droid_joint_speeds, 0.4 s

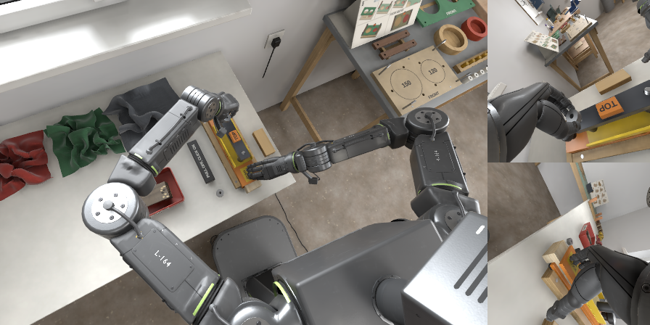R joints 67 45 -105 126 37 -34 -4, 371 -23 53, 39 8 -92, -12 99 3, 81, tips 12 -10 103, 18 91 103, 4 90 105, -11 90 102, -24 88 86. L joints 81 35 -92 89 94 -47 -19, 552 51 142, 0 0 -100, -37 93 0, 18, tips 14 -23 104, 18 -55 106, 3 -53 105, -10 -48 102, -23 -49 92. Torso joints 794. Base. Camera 244 231 866, 20 -23 -95, -36 -92 15

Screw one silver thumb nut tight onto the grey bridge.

[0.00, 0.00, 0.00, 0.00, 0.00, 0.00, 0.00, 0.00, 0.000, 0.000, 0.000, 0.000, 0.000, 0.000, 0.000, 0.000, 0.000, 0.000, 0.000, 0.000, 0.000, 0.000, 0.000, -0.04, -0.02, 0.00, -0.05, 0.00, 0.02, -0.04, 0.96, 0.000, 0.000, 0.000, 0.000, 0.000, 0.000, 0.000, 0.000, 0.000, 0.000, 0.000, 0.000, 0.000, 0.000, 0.000, 0.000, 0.000, 0.000, 0.000]
